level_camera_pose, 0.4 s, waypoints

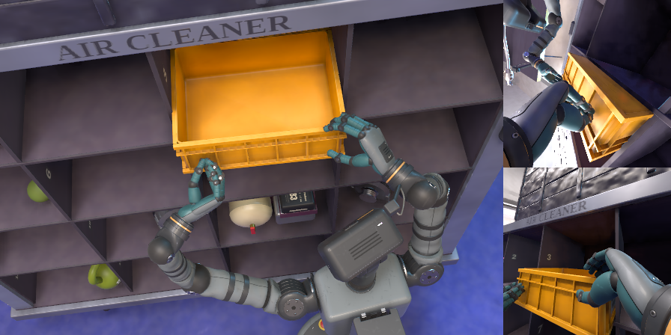R 73 1272 691, -86 35 37, -7 -80 59, 44, tips 15 18 124, 21 78 125, 4 75 125, -12 75 122, -28 91 108. L -211 1349 686, 2 -46 89, -98 -20 -8, 0, tips 13 -39 123, 21 -47 124, 4 -49 125, -12 -50 122, -28 -53 109. Camera 1787, -7 89 45, 100 8 0
R518818423414535537493420559044t500500500i500500500m500500500r500500500l500500500 L447837422502454589402480492000t500500500i500500500m500500500r500500500l500500500

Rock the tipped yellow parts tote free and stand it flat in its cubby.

R520817418413533535492418557042i500497500l500494500 L445838442490470595402486485000t501497499i501497501l500499500
